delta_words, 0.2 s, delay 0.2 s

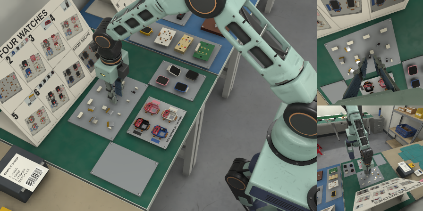R -140 1071 795, -1 100 1, 51 0 86, 24. Base. Camera 1114, 0 82 57, 100 0 0

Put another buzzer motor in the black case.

R down 13 close 8 B500500500
